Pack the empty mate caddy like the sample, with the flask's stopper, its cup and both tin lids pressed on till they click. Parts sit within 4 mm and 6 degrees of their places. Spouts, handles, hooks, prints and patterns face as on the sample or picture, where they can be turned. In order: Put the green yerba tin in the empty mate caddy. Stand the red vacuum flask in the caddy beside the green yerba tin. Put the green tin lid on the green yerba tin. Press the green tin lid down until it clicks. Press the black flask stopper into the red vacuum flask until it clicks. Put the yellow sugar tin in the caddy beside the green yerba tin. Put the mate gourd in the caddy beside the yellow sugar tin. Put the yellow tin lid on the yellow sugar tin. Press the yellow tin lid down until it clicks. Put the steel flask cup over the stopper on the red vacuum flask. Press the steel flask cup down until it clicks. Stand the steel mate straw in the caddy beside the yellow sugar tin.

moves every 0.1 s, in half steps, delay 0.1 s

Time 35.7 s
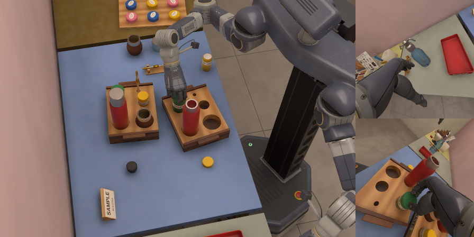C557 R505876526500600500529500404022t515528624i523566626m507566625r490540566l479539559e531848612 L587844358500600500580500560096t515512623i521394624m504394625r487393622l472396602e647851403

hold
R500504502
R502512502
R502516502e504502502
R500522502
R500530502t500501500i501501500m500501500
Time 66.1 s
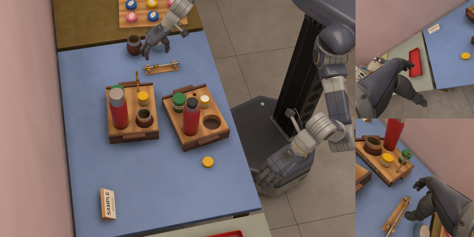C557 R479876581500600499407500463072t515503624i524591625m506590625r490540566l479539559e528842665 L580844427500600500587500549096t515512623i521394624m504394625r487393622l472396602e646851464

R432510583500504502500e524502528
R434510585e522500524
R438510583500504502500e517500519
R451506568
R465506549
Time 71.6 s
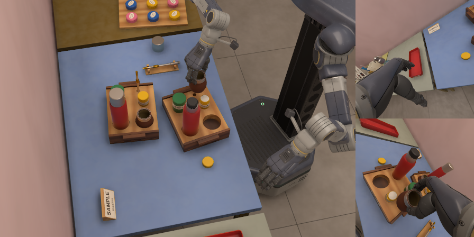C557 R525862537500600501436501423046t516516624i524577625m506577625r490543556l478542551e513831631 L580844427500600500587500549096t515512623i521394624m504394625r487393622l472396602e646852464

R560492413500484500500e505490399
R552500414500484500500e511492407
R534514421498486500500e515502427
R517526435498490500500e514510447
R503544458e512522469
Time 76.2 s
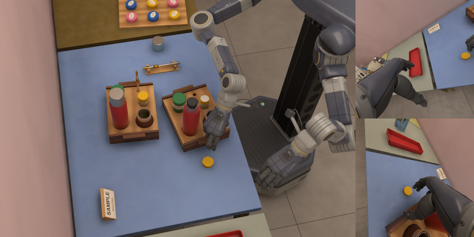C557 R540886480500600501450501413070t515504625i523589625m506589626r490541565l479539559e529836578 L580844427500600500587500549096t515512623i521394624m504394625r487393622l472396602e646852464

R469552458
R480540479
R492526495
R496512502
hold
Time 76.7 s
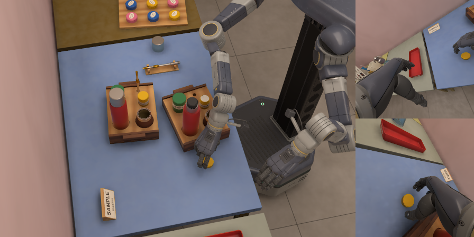C557 R533898470500600501449501414070t515504625i523589625m506589626r490540566l479539559e537840571 L580844427500600500587500549096t515512623i521394624m504394625r487393622l472396602e646851464

R500500504
hold
hold
hold
R500512502t500504500i500495500m500495500
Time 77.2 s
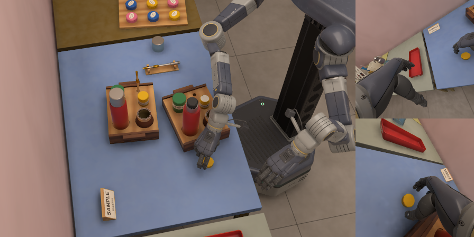C557 R533899470500600500449500414070t515504625i523589625m506589626r490540566l479539559e537841571 L580844427500600500587500549096t515512623i521394624m504394625r487393622l472396602e646851464

R500524502
R502530502t500504500i500495500m500495500
R502528502t500504500i500495500m500495500
R502516504t500504500i500495500m500495500
Rt500504500i500495500m500495500
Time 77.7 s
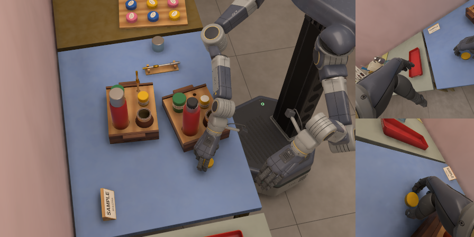C557 R533906469500600500449500414057t515509625i523581625m506582626r490540566l479539559e538843571 L580844427500600500587500549096t515512623i521394624m504394625r487393622l472396602e646851464

Rt500504500i500495500m500495500
Rt500504500i500495500m500495500
R500498502t500504500i500495500m500494500
Rt500504500i500495500m500494500
Rt500505500i500495500m500494500
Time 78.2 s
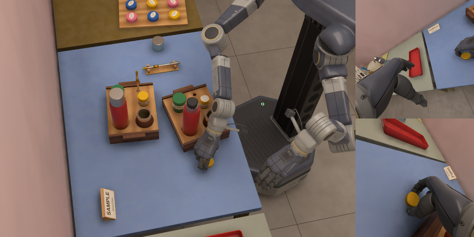C557 R533906469500600500449500414043t516515625i523574625m506573626r490540566l479539559e538844571 L580844427500600500587500549096t515512623i521394624m504394625r487393622l472396602e646851464

Rt499501500i500495500m500494500
Rt500506499i500498499m500497499
Rt501519496i499493498m500492497r500500498l500500498
Rt503532492i499488497m499488495r500500497
Rt503534490i499485496m499485494r500500497l501500497
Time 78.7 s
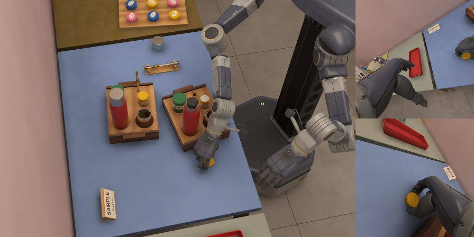C557 R533906469500600500449500414038t516518624i523571625m506570626r490540565l479539558e539844571 L580844427500600500587500549096t515512623i521394624m504394625r487393622l472396602e646851464

Rt502534490i498482495m499483493r500500497
R502488504t502533490r500500497l501501498
R507474508r500500497l500500498e490484503
R513450517t501526494i499486497m501487496r500500497l500500498
R524432528t501524494i499487497m501488496l500500498
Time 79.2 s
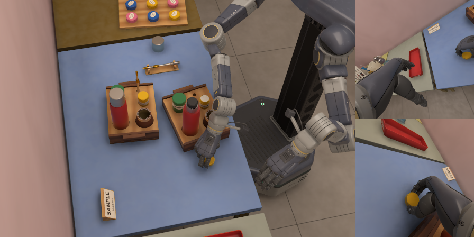C557 R534902470500600500449500414036t516519624i523570625m505569625r490540560l479540555e537842571 L580844427500600500587500549096t515512623i521394624m504394625r487393622l472396602e646852464

R531420542t501526494m501487496r500501497l500501498
R534418554t501529492i498485496m500485494l500501498
R533424568t502532491i497484496m499484494e461470539
R530432578500498500500t503534490i497483495m499483493r499501499l500501499
R521444589
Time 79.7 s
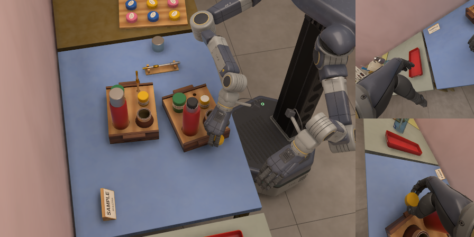C557 R542882484500600499449499414036t515518624i524570625m506569626r490541557l478541552e527836580 L580844427500600500587500549096t515512623i521394624m504394625r487393622l472396602e646851464

R511456597r500501499
R499470602e463496573
R488482605e466500583
R476492604e471504590
R463498599e477508598
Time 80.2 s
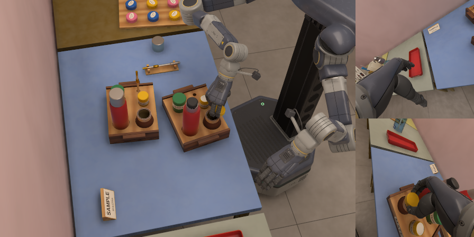C557 R542873510499600499450499414036t516518624i523570625m506569625r490542556l478542551e517834599 L580844427500600500587500549096t515512623i521394624m504394625r487393622l472396602e646851464

R454502588502502500500e485510595
R453504574e492510587
R464506551e498508560
R478508530e501506536
R489514513
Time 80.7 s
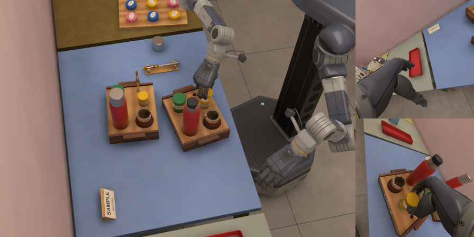C557 R531874529499600499449499414036t516518624i523570625m506569625r490542556l478542551e513836623 L580844427500600500587500549096t515512623i521394624m504394625r487393622l472396602e646852464

R498518504
R500512502
hold
R500500504
hold
hold
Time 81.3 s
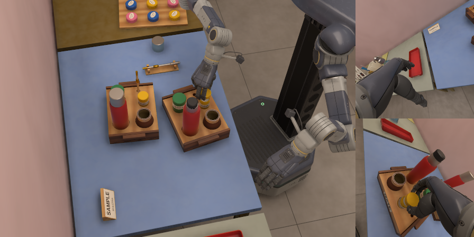C557 R530877530499600500449500414036t516518624i523570625m506569625r490542556l478542551e514838625 L580844427500600500587500549096t515512623i521394624m504394625r487393622l472396602e646851464

hold
R500508500500500498500
R500518500
R500526502500500498500
R500528502
R500524502
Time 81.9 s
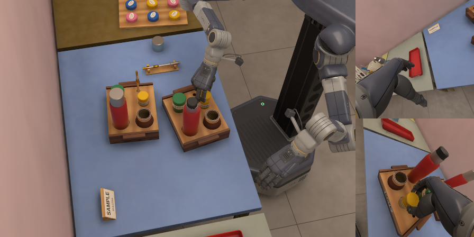C557 R530881529501600500449500414036t516518624i523570625m506569625r490542556l478542551e514840625 L580844427500600500587500549096t515512623i521394624m504394625r487393622l472396602e646851464

R500518502
R500510502
hold
hold
R502506504
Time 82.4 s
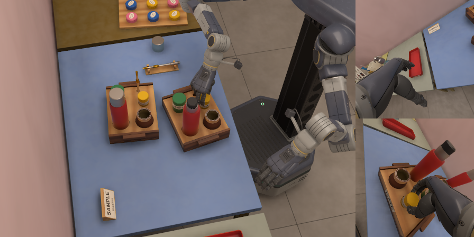C557 R530885529501600500449500414036t516518624i523570625m506569625r490542556l478542551e515843626 L580844427500600500587500549096t515512623i521394624m504394625r487393622l472396602e646851464

R502512504
R500516504500500498500e502506504
R500520504e502506504
R502520504m500485495r499501500e500504504
hold
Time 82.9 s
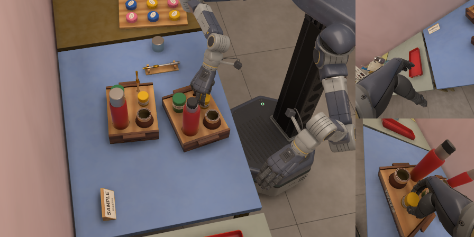C557 R530886529501600499449499414036t515518624i523569625m506568624r490542556l478542551e515843627 L581844427500600500587500549096t515512623i521394624m504394625r487393622l472396602e646851464

hold
hold
R502522504
R502526504
R502524504
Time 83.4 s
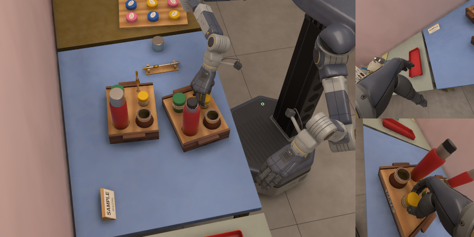C557 R530887529501600499449499414036t515518624i523569625m506568624r490543556l478542551e515843627 L581844427500600500587500549096t515512623i521394624m504394625r487393622l472396602e646852464

hold
hold
R500510506
R500500506
R500494504
R502488504m499484494
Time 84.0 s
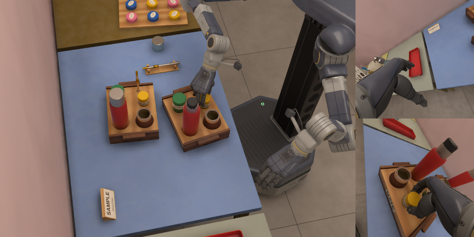C557 R530887529501600499449500414036t515518624i524569625m506569625r490543556l478542551e515843627 L580844427500600500587500549096t515512623i521394624m504394625r487393622l472396602e646852464

R502484504t502531491i498485496m499485494r500501499
R502486504t502524494i499488497m500488496
hold
R500498502
Rt502525494
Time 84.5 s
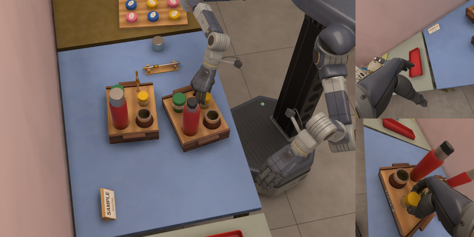C557 R530884530501600500449501414036t515518624i524569625m506569625r490543556l478542551e515842626 L581844427500600500587500549096t515512623i521394624m504394625r487393622l472396602e646851464

hold
R500496502
R500488502
R500478502
R502474502498500502500
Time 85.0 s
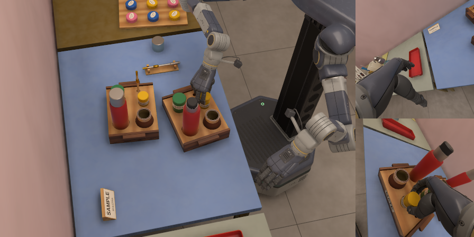C557 R530883529502600500449501414036t515518624i525569625m507569625r490543556l478542551e515842626 L580844427500600500587500549096t515512623i521394624m504394625r487393622l472396602e646851464

R502474502
hold
R500494502
hold
hold
R500510504
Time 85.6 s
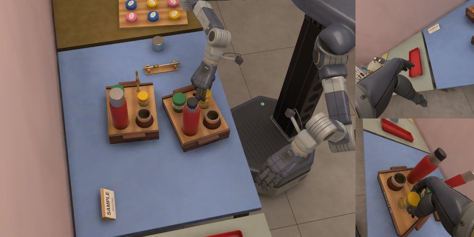C557 R530879529501600499449500414036t515518624i525569625m507569625r490543556l478542551e514840625 L580844427500600500587500549096t515512623i521394624m504394625r487393622l472396602e646851464

R500520504e502504504
R500526504
R500528504
R502526504
R500520502500500502500
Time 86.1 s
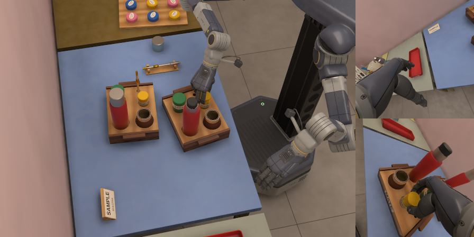C557 R530884529501600499449500414036t515518624i525569625m507569625r490543556l478542551e515842627 L580844427500600500587500549096t515512623i521394624m504394625r487393622l472396602e646851464

hold
R502502502
hold
hold
R500498504t502519497i498491498m500491497
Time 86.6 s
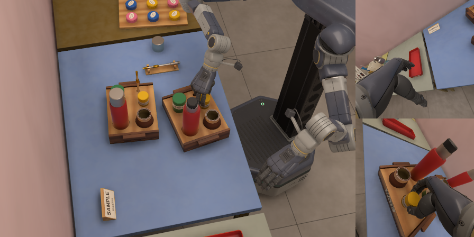C557 R530887529500600499449499414036t515518624i525569625m507569625r490543556l478542551e516844627 L580844427500600500587500549096t515512623i521394624m504394625r487393622l472396602e646851464

R500496504t500506499i499497499m500497499
R500494502t500499500i500501500m500501500
R500492502t500498500i500502500m500502500
R502484504t500498500i500503500m500503500
R502476504t500497500i500504500m500504500
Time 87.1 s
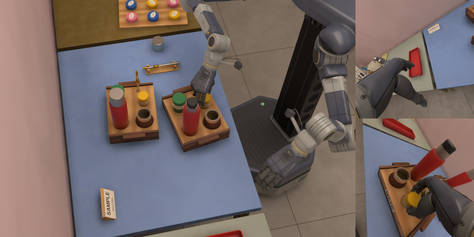C557 R530885530500600499449499414041t515515625i524572625m507571625r490543556l478542551e515843627 L580844427500600500587500549096t515512623i521394624m504394625r487393622l472396602e646851464

R502474504502500500500t500496500i500507500m500508500r500498504l501498502
R504476506t500499500r500499503l501498505
R502484504t500501500r500498507l500499504
Ri499501500r500499504l500499503e496490500
Rr500500504l500500502
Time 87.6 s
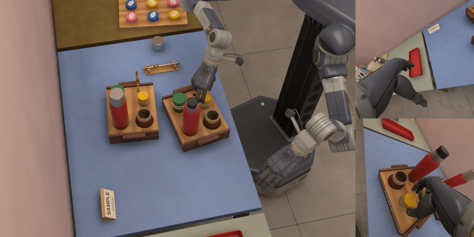C557 R530880530500600500449500414051t515513625i524579625m507579625r490541561l478540555e515840626 L580844427500600500587500549096t515512623i521394624m504394625r487393622l472396602e646851464

Rt500501500r500500502
Rt500505500i500496500m500496500r500499503l501500503
Rt500512500i500488500m500488500
Rt500512500i500488500m500488500
Rt500511500i500488500m500487500
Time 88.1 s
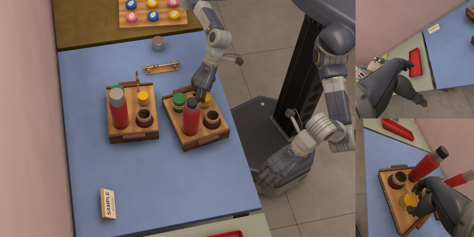C557 R530880530500600500449500414035t515521625i524571625m507571626r490540566l479539559e514839626 L580844427500600500587500549096t515512623i521394624m504394625r487393622l472396602e646851464

Rt500509500i500495500m500494500
Rt500504500i500495500m500495500
Ri500499500m500499500
Rt501507498i500495499m499495498r500500499
Rt500501500i500499500m500499500r500501500
Rt500507498i499497499m500497499r500500499l500500499
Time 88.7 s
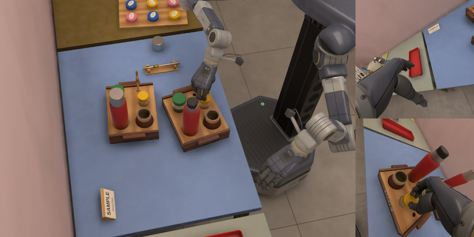C557 R530880530500600500449500414014t515532624i524561625m506561625r490540566l479539559e514839626 L580844427500600500587500549096t515512623i521394624m504394625r487393622l472396602e646852464

Rt499499501i500501501m500501501r500500501l500500501
Rl500500501
Rt500497501
Rm500501500
R500504502
R500510502
R500516504
R500520504
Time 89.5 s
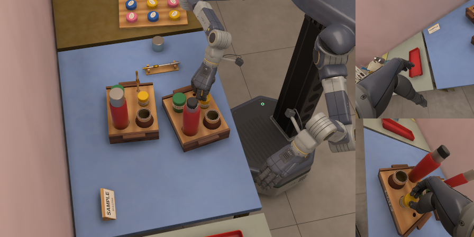C557 R530881530500600500449500414013t515533625i524561626m506561625r490540566l479539560e514840626 L580844427500600500587500549096t515512623i521394624m504394625r487393622l472396602e646851464

R500526504
R500532504i500501500
R500538504i500501499
R500540504
hold
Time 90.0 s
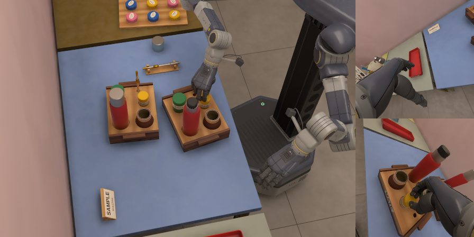C557 R530881530500600499449499414013t515533624i523561625m506561625r490540566l479539560e515841626 L581844428500600500587500549096t515512623i521394624m504394625r487393622l472396602e646851464

R498538504t501500500i500501500
R498530504t501505499i500498500m500497499r500500499l500500499
R498518504t502512497i499495499m500494498r500500497l501500497
R500506504t502519494i499492498m500491497
R500496504t502519493i499491497m500493497r500500497l501500497
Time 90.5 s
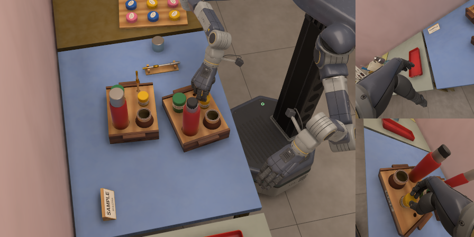C557 R530882530500600500449500414011t515534624i524561625m506558624r490540565l479539559e515841626 L581844427500600500587500549096t515512623i521394624m504394625r487393622l472396602e646852464

R502490506t499490503i501503501m500505502r500500502l500500502
R502486506m500507503r500500502l500500502
hold
Ri500501501r500500501l500500501
hold
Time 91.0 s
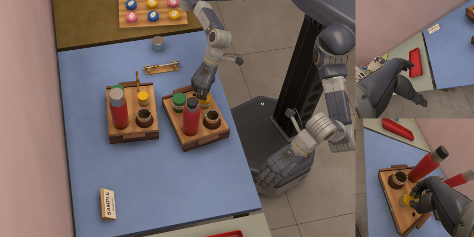C557 R530880530500600500449500414011t515535624i524561625m506560625r490540565l479539559e514840626 L581844427500600500587500549096t515512623i521394624m504394625r487393622l472396602e646851464

hold
hold
Rt500495500i500504500m500504500
Rt500487500i500512500m500512500
Rt500480500i500518500m500519500
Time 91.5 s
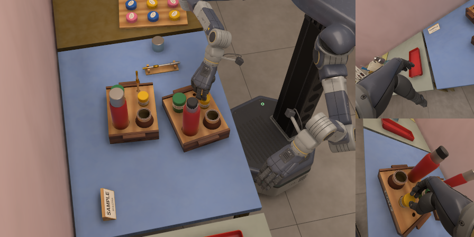C557 R530880530500600500449500414018t515531624i524563626m506563625r490540566l479539559e514840626 L580844427500600500587500549096t515512623i521394624m504394625r487393622l472396602e646851464

Rt500482500i500518500m500517500
hold
Rm500504500
hold
hold
hold
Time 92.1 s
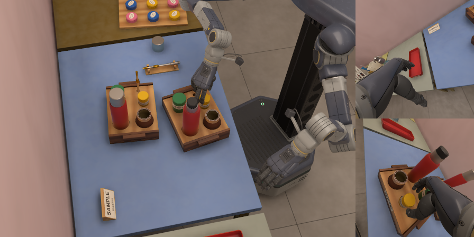C557 R530880530500600500449500414058t515510624i524583626m506583626r490540566l479539559e514840626 L580844427500600500587500549096t515512623i521394624m504394625r487393622l472396602e646851464

hold
R502508502t500507500i500495500m500495500e500498500
R502518502
R502522502i500495500m500495500
R502522504t500504500i500495500m500495500
R500514504t500504500i500494500m500494500
